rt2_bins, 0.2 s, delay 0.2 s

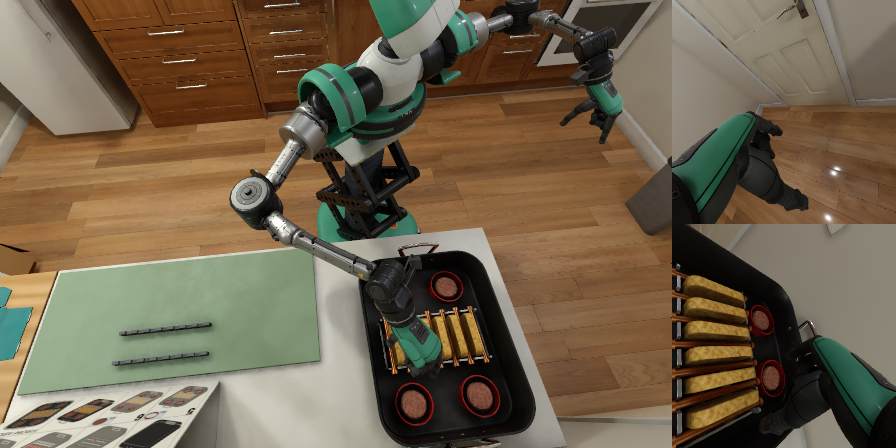R 593 -415 114, 13 -27 -95, 96 26 6, 62, tips 15 -6 124, 15 99 125, 6 43 75, -10 40 66, -22 39 60. L 469 351 200, 0 0 -100, -98 -17 0, 63, tips 15 7 124, 15 -100 126, 6 -43 74, -10 -41 66, -21 -39 59. Base. Camera 585 -591 846, -41 30 -86, 62 79 -2

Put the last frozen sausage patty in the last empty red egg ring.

0 103 142 146 144 133 104 90 128 128 128 128 128 128 128 128 128 128 128 128 128 128 128 128 128 128 128 128 128 89 128 128 128 128 128 128 128 128 128 128 128 128 128 128 128 128 128 128
